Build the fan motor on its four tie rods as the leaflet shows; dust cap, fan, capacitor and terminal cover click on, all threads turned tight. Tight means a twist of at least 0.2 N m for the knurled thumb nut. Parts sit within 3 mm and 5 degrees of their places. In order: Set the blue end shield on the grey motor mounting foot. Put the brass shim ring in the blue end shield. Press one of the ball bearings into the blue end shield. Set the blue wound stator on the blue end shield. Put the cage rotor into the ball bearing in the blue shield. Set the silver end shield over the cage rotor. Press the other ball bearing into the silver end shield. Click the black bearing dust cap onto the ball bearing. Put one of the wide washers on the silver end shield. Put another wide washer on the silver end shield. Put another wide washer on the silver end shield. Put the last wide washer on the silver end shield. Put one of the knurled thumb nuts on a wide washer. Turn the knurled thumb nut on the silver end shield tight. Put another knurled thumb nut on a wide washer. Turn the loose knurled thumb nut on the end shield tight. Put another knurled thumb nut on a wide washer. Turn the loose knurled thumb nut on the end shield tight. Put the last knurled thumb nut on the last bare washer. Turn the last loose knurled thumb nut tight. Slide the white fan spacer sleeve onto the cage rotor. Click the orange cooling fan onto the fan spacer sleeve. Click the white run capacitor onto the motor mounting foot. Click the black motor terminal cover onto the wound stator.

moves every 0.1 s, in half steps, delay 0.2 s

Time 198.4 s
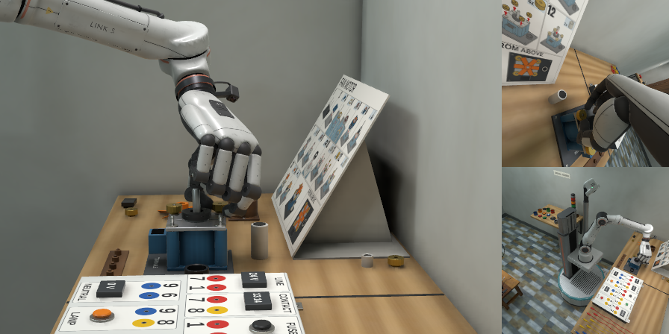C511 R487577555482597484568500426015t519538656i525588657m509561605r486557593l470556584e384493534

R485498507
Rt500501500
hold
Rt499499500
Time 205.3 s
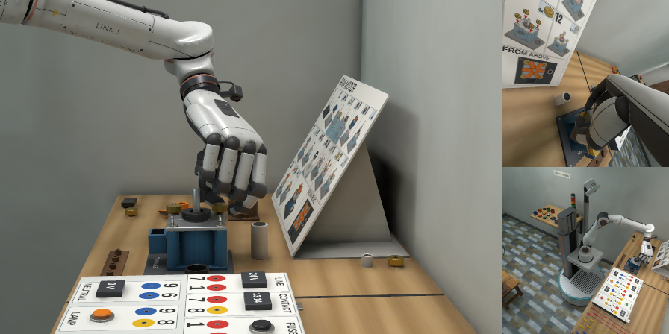C511 R488577556482597483568500427011t533542655i525588656m509561605r486557593l470556584e386494536

R479498527t494501500
R449496496t493495502
R439496458t495494502
R462498442
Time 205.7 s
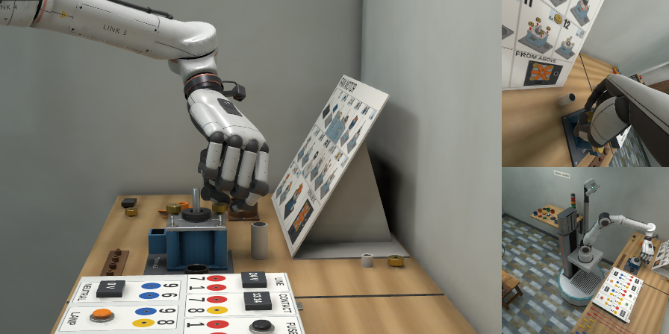C511 R488577561482597483568500427003t528551653i525588657m509561605r486557593l470556584e388495538

R502498458t499498501
R525502485
R524500504
R514498512
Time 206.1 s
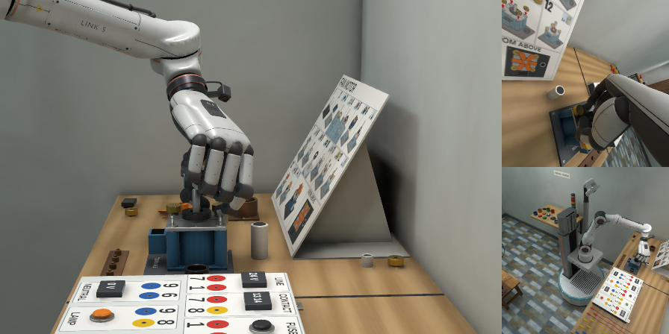C511 R483577552482597483568500427008t525546654i525588656m509561605r486557593l470556584e381492533

R512496511
R512498511t505503498
R513498509t506505498
R511496505t508507497
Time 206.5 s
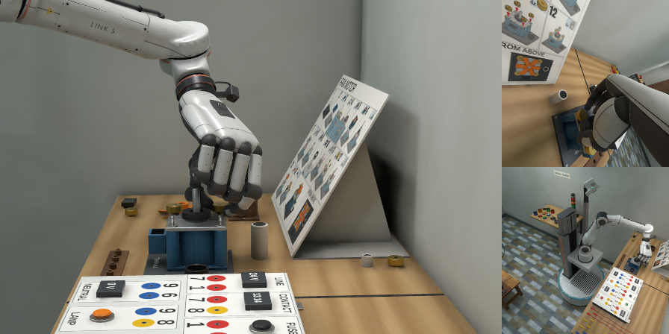C511 R486577554482597483568500427012t519541656i525588656m509561605r486557593l470556584e384493534

Rt510508497
Rt512510496
Rt511511496
R507498497t507512495
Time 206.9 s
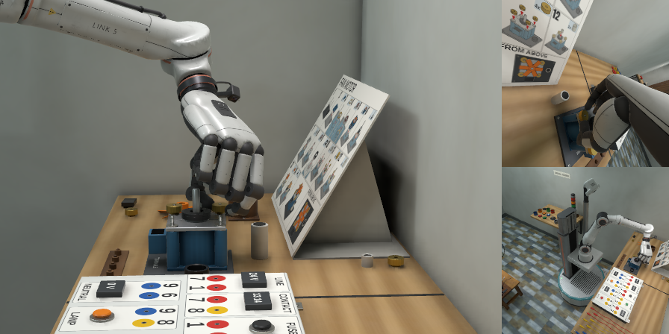C511 R487577555482597483568500427014t522539656i525588656m509561605r486557593l470556584e385493535

R517496504t504513495
R527496514t503514495
R510498524t501514495
R480498525t498507498
